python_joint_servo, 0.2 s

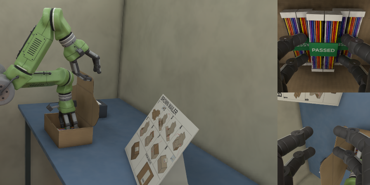R joints 4 -14 77 89 63 -148 -122, 541 -220 352, 62 1 -78, -78 0 -62, 29, tips 18 -23 147, 18 22 147, -18 22 147, -18 -22 147. L joints -25 -4 62 40 32 -110 -29, 529 4 38, 14 0 -99, -1 100 0, 50, tips 19 33 147, 18 -33 146, -18 -33 147, -18 32 147. Torso joints 703. Base. Camera 76 -1371 603, 50 83 -25, 87 -49 9
right.servo_j([0.077, -0.251, 1.344, 1.545, 1.108, -2.581, -2.126])
right.gripper.move(0.029)
right.move_thumb(0.018, -0.023, 0.147)
right.move_index(0.018, 0.022, 0.147)
right.move_middle(-0.018, 0.022, 0.147)
right.move_ring(-0.018, -0.022, 0.147)
left.servo_j([-0.439, -0.077, 1.083, 0.703, 0.562, -1.927, -0.498])
left.gripper.move(0.050)
left.move_thumb(0.019, 0.033, 0.147)
left.move_index(0.018, -0.033, 0.146)
left.move_middle(-0.018, -0.033, 0.147)
left.move_ring(-0.018, 0.032, 0.147)
torso.move(0.703)
base.move(0.000, 0.000, 0.000)

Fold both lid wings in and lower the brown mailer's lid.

right.move_index(0.018, 0.023, 0.147)
right.move_middle(-0.018, 0.022, 0.146)
left.servo_j([-0.438, -0.077, 1.086, 0.702, 0.564, -1.930, -0.498])
left.move_thumb(0.019, 0.034, 0.147)
left.move_ring(-0.018, 0.033, 0.147)
